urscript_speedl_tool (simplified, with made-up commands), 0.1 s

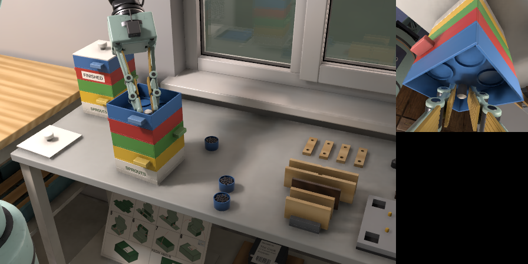R -149 531 1003, 19 70 -69, 96 0 27, 26. Base. Camera 739, -2 52 85, 100 3 0

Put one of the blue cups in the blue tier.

speedl(in_tool([-0.056, 0.045, -0.111, 0.01, 0.40, 0.10]), a=5)
rq_move(217)
set_base([0.000, 0.000, 0.00])
